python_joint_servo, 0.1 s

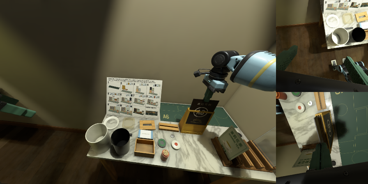R joints 118 35 -98 62 100 -97 -63, 595 -309 278, -12 0 -99, 99 0 -12, 0. L joints 145 98 -92 130 -78 94 -166, 343 421 394, 39 -15 -91, -35 -94 0, 110. Torso joints 460. Base. Camera 166 10 632, 78 9 -62, 12 -99 0
right.servo_j([2.058, 0.614, -1.703, 1.087, 1.747, -1.688, -1.099])
right.gripper.move(0.000)
left.servo_j([2.531, 1.719, -1.601, 2.263, -1.355, 1.643, -2.896])
left.gripper.move(0.110)
torso.move(0.460)
base.move(0.000, 0.000, 0.000)

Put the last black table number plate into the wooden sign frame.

right.servo_j([1.997, 0.635, -1.724, 1.131, 1.727, -1.613, -1.081])
left.servo_j([2.529, 1.720, -1.604, 2.264, -1.357, 1.642, -2.897])
